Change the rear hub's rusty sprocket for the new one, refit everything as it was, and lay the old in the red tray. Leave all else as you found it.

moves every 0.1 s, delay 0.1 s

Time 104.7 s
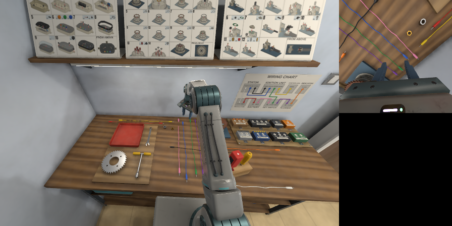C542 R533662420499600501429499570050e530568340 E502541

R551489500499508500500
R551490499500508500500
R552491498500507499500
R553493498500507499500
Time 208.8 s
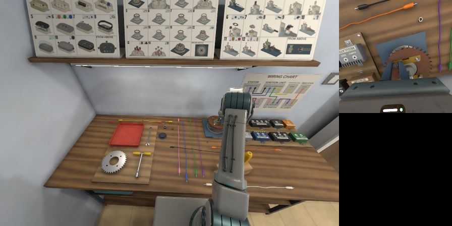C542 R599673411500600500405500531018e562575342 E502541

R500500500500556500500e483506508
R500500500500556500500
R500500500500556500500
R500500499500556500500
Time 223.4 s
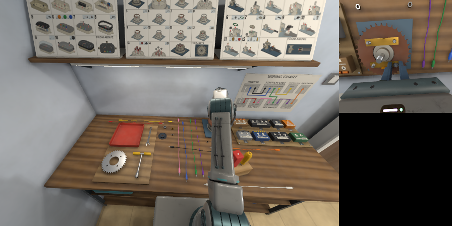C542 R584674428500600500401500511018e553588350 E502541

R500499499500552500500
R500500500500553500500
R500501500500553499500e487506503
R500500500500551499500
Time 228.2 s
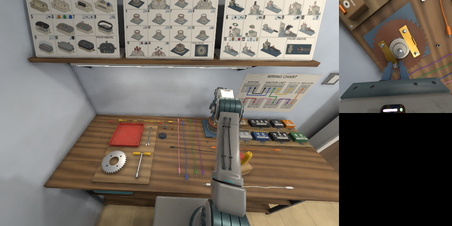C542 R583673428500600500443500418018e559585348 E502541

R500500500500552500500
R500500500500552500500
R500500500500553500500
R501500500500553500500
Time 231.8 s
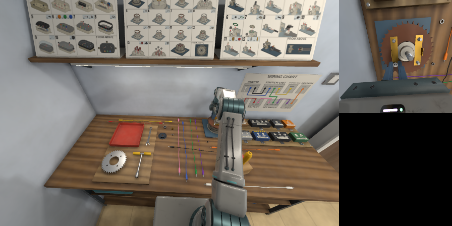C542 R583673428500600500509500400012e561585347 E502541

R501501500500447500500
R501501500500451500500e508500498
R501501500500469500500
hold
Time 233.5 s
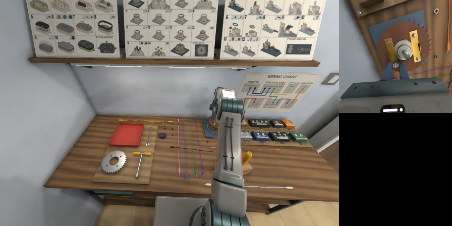C542 R583673428499600500469500405018e560586348 E502541

R500500500500553500500
R500500500500553500500
R500500500500552500500
R500500500500552500500
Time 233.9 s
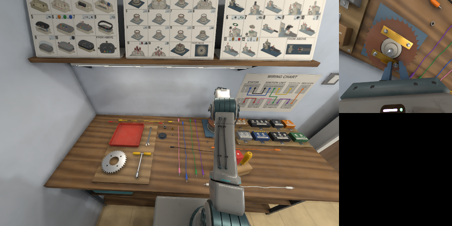C542 R583673428500600500411500454018e555586349 E502541

R500500499500553500500
R500500500500553500500
R500500500500552500500
R501500500500552500500
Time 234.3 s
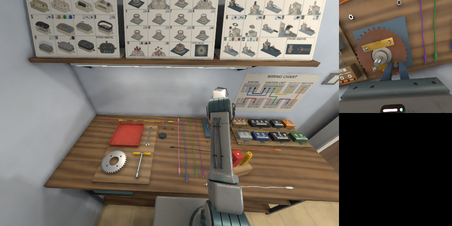C542 R583673428500600500405500530018e552588350 E502541

R500500500500553499500e488505503
R500500500500553499500
R499500500500551500500
R501499500500545500500
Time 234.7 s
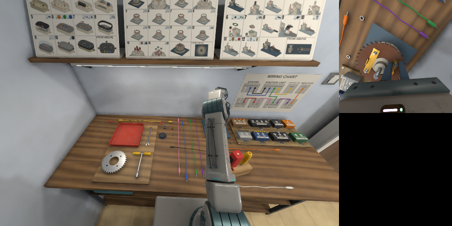C542 R583673428500600500453500588018e548589351 E502541

R500500500500537500500
R499500500501529500500
R500500500500522500482
hold
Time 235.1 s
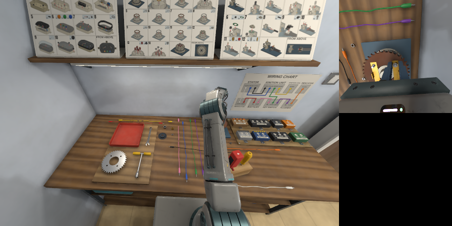C542 R583673428500600500508500600018e546591352 E502541

R501501500500498500500
R501501500501485500500
R501501500500473500500
R501501500500460500500
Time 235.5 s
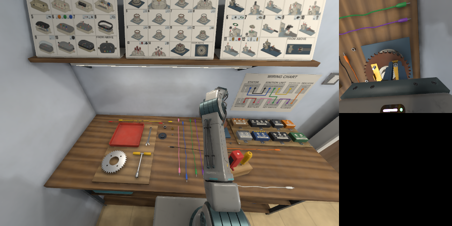C542 R583673428500600500509500600012e546590352 E502541

R501501500500451500500e504497498
R500501500500448500500
R500501500500447500500
R500501500500447500500
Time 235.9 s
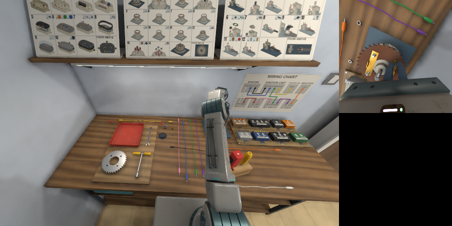C542 R584673428500600500446500584012e548589351 E502541

R501501500500447500500
R501501500499447500500
R501501500499447500500
R500501500500447500500
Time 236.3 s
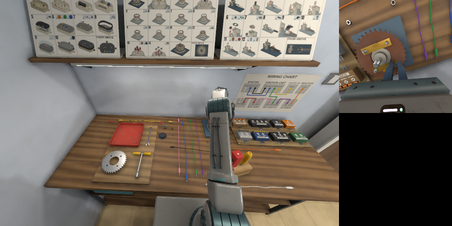C542 R583673428500600500405500530012e552587350 E502541

R500501500500447500500
R500501500500447500500
R500501500500447500500e507498498
R500501500500447500500
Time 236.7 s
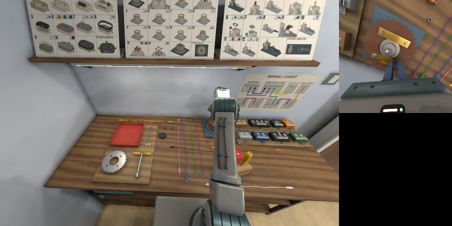C542 R583673428500600500416500445012e556586349 E502541

R501501500500447500500
R500501500500448500500
R500501500499448500500
R500501500499447500500
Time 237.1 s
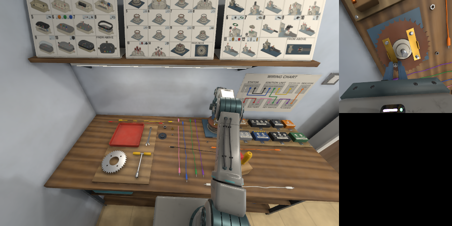C542 R583673428500600500479500402012e560585348 E502541

R500501500500447501500
R500501500500447501500
R500501500500451500500
R500501500500469500500
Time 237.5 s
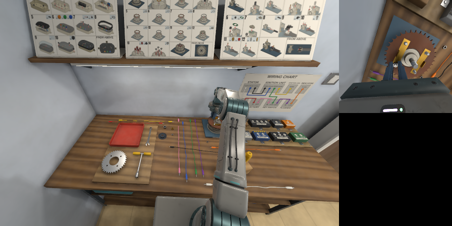C542 R583673428500600500546500411012e565585346 E502541

R500501500500488500500
hold
hold
R500501500499503500510
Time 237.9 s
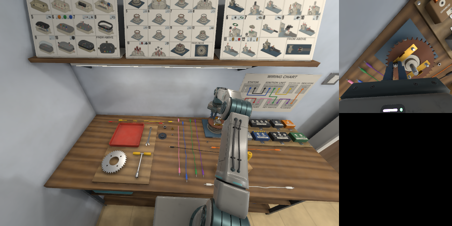C542 R583673428500600501576500435012e566585346 E502541

R500501500500507500506
R500500500500517500500
R500499500500527500500e493500502
R500500500500539500500
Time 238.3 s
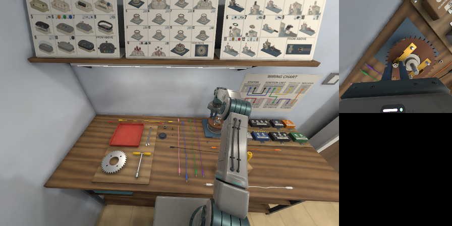C542 R583673427500600500567500426018e566585346 E502541

R500500500500548500500
R500499500500552500500
R500499500500553500500
R500500500500553499500
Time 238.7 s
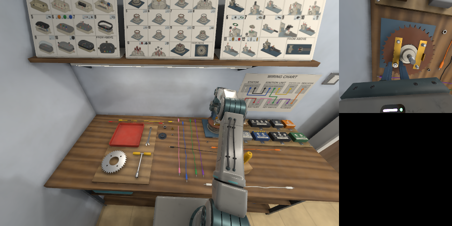C542 R583673428500600500508500400018e562585347 E502541

R500500500500552499500
R500500500500552500500e487502504
R500500500500553500500
R500500500500553500500
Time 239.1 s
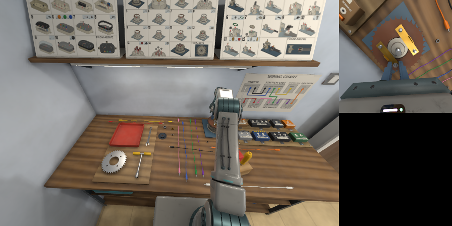C542 R583673428500600500436500424018e557586349 E502541

R500500500500552500500
R500500500500552500500
R500500500500553499500
R500500500500553499500
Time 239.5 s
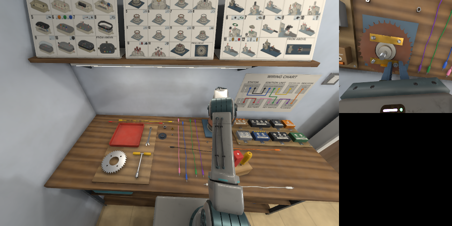C542 R583673428500600500400500491018e553587350 E502541

R500500500500552500500
R501500500501552500500
R500500500501553500500
R500500499500553500500
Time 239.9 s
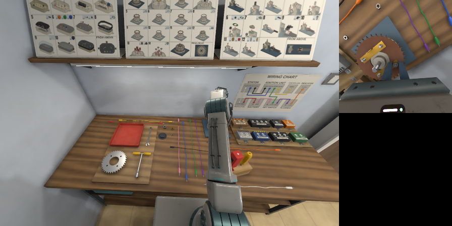C542 R583673428500600500423500563018e550588351 E502541

R500501500500551500500
R501500500500545500500e491507503
R500499500500537500500
R499500500500529500500
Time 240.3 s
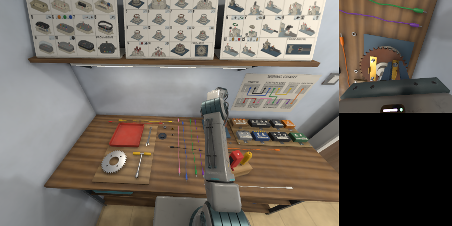C542 R584673428500600500486500599018e546590352 E502541

R500500500500522500482
hold
R500500500500498500500
R500500500500485500500
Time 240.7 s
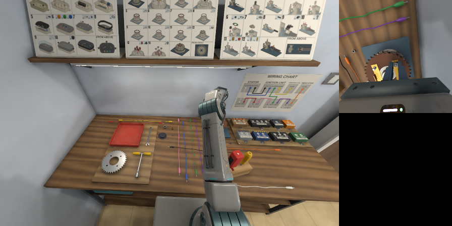C542 R584673428500600500518500598012e545591352 E502541

R500500500500473500500
R500500500500460500500
R500500500500452500500
R500500500500448501500
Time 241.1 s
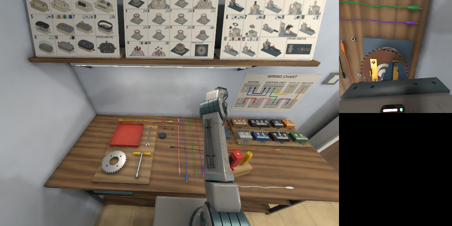C542 R584673428500600500480500598012e546590352 E502541

R500500500500447501500
R500500499500447500500
R500500499500447500500
R500500499499448500500e506498498
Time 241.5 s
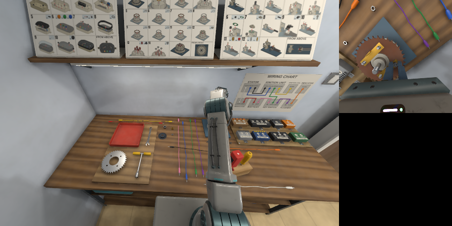C542 R583673428500600500417500556012e550588350 E502541

R500500499499448500500
R500500499499447500500
R500500499500447500500
R500500499500447500500
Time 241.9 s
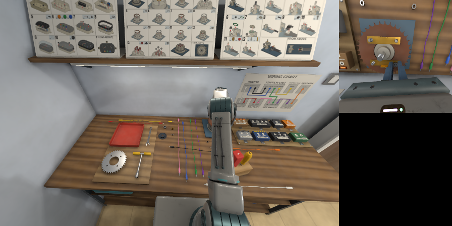C542 R583673428500600500402500482012e554587349 E502541

R501500499499447500500
R501500499499447500500
R501500499499447501500
R501500499500447500500
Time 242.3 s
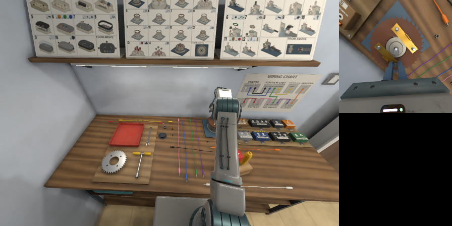C542 R583673428500600500443500418012e558585348 E502541

R501500500500448500500e507499498
R501500500500448500500
R501500500500447500500
R501500500500447500500
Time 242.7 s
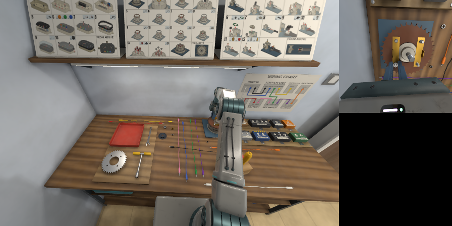C542 R583673428500600500518500402012e562585347 E502541

R501500500500451500500
R501500500500469500500
R501500501500488500500
hold
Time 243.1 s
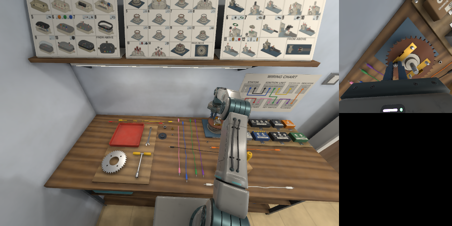C542 R583673427500600500574500433012e566585346 E502541

hold
R501500501500503500510
R501500501500507500506
R500500500500517500500
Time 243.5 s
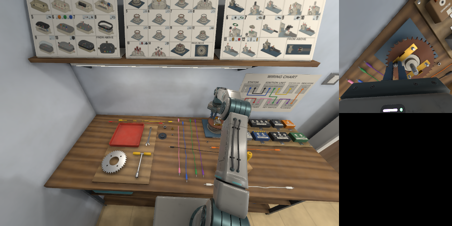C542 R583673428500600500575500434020e566586346 E502541

R499500500500528500500
R499499500500539500500
R500500500500548500500
R500500500501552499500
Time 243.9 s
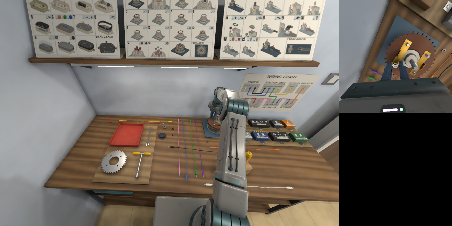C542 R583673428500600500545500410018e564586347 E502541

R500500500500553499500
R500499500500553500500e487502504
R500500500500552500500
R500500500500552500500
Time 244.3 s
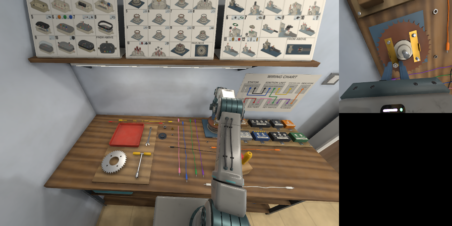C542 R583673428500600500469500405018e559585348 E502541

R500500500500553500500
R500500500500553500500
R500500500500552500500
R500500499500552500500
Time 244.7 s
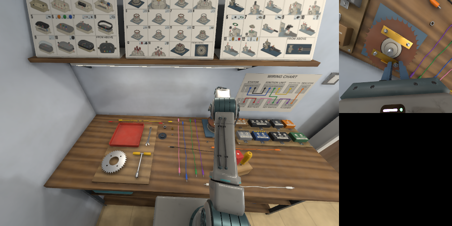C542 R583673428500600500416500446018e555586349 E502541

R500500500500552499500
R500500500500553499500
R500500500500553500500
R501500500500553500500
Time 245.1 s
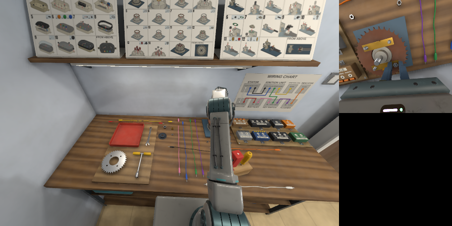C542 R583673428500600500402500520018e551587350 E502541

R500500500500552500500e489506504
R500500500500552500500
R500500500500551500500
R501500500501545500500
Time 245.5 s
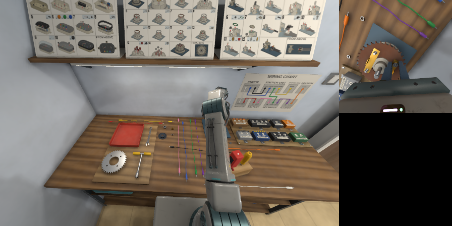C542 R583673428500600500444500583018e547590351 E502541

R500500500500537500500
R500500500500529500500
R500500500500522500482
hold
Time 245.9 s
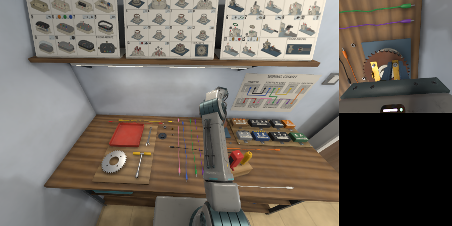C542 R584673428499600500508500600018e546591352 E502541

R500500500500499500500
R500500500500485500500
R500500500500473500500
R500500500500460500500
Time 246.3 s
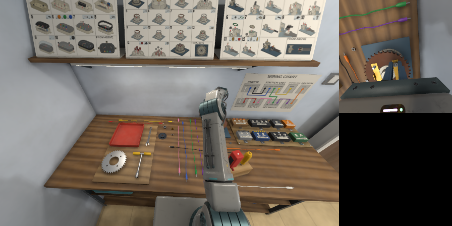C542 R584673428500600500509500600012e546591352 E502541

R500500500500452500500
R500500500500448500500
R500500500500447500500e506496498
R500500499500447501500
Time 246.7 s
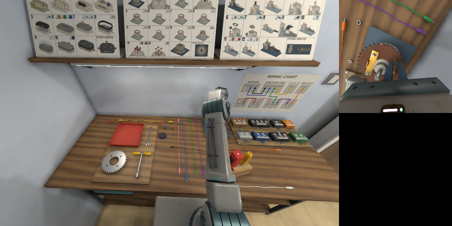C542 R584673428500600500445500584012e549589351 E502541

R500500499499447500500
R500500499499447500500
R500500499499447500500
R500500499500448500500
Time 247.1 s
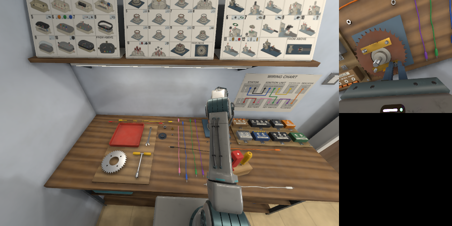C542 R583673428500600500402500520012e552587350 E502541

R500500499500448500500
R500500499499447500500
R501500499499447500500e507499497
R501500499500447500500
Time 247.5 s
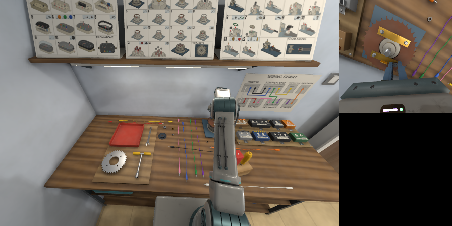C542 R583673428500600500416500446012e556586349 E502541

R501500499500447500500
R501500499499447500500
R501500499499447500500
R501500500500447500500
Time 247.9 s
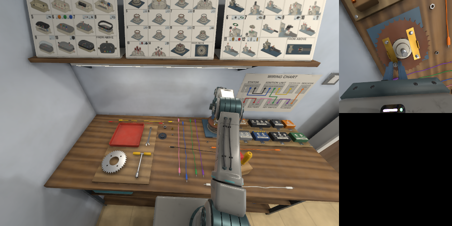C542 R583673428500600500479500402012e560585348 E502541

R501500500500447500500
R501500500500448500500
R501500500500451500500
R501500500500469501500
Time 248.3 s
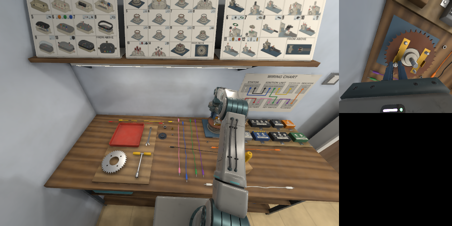C542 R583673427500600500554500416012e564585346 E502541

R501500501500488500500
hold
hold
R501492500
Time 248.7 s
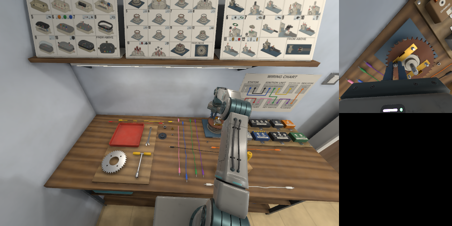C542 R583673427500600500576500435012e566586346 E502541

R499484500
R492480496500503500500
R481482491500505500500e486477493
R468486486500509500500
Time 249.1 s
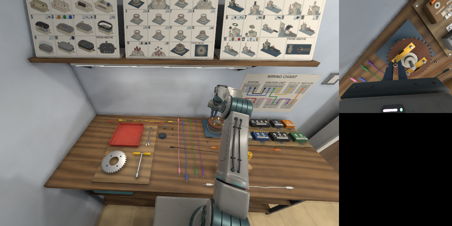C542 R582668427500600500575500434012e565582345 E502541

R458490482500514500500
R453495478500518500500
R451500477500522500500
R450503477500525500500
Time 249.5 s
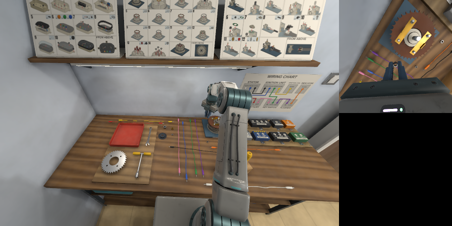C542 R569663421500600500564500423012e555568339 E502541

R450506478500527501500
R451508477500529501500
R452510477499531500500
R452512478499531500500e463492493
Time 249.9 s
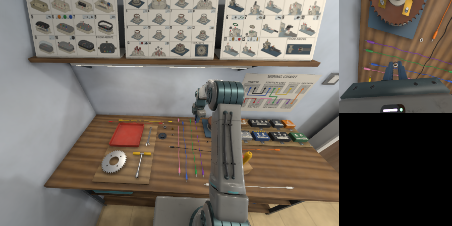C542 R545666409500600501525501403012e543560334 E502541

R452514478500531500500
R453517478500530500500
R455520478500528500500
R456524479500526500500
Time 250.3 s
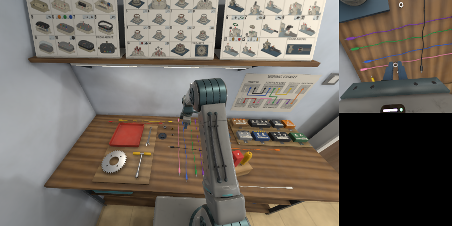C542 R525672399500600500480500402012e527557331 E502541

R459528481500524500500
R465532484499520500500
R473534487499516500500
R484531492500511500500
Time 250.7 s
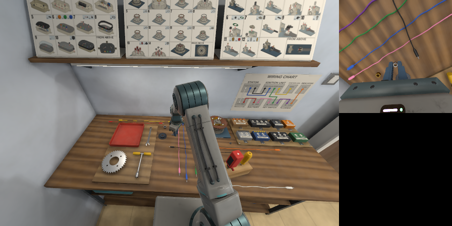C542 R507684391500600500447500415012e514561331 E502541

R493524496501507501500
R498517499
R500512500
hold
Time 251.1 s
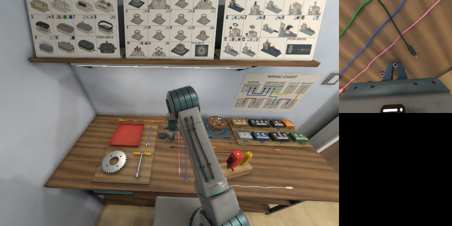C542 R503695388500600500437500422012e510567334 E502541

hold
R500502500500500500514
hold
hold
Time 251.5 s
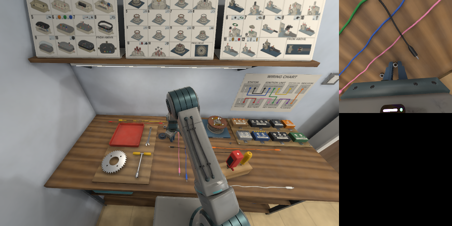C542 R503696389499600500437500422014e510567335 E502541

hold
R500500500
R500494500
R502485501500500500488
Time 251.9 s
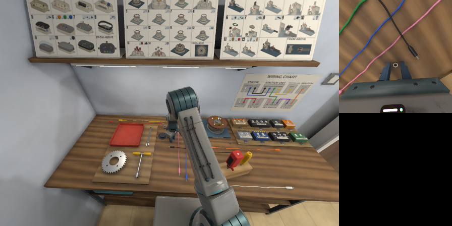C542 R503696389500600500437500422026e510567335 E502541

R509473502500499500500e503485489
R517465504500498500500e509481487
R526462507500496500500
R534462508500494500500
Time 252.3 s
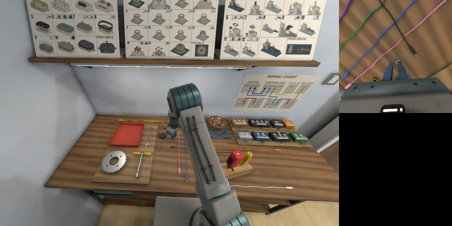C542 R506686390500600500438500421014e512561331 E502541

R540464509500493500500
R542467510499492499500
R544470511499491499500
R545472511500491500500
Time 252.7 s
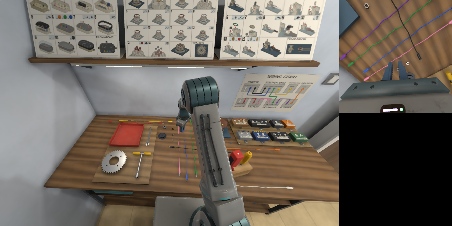C542 R522670394500600500447500415014e523554327 E502541

R546474511500490500500
R547476510500489500500
R548479511500489500500
R550482511500489500500
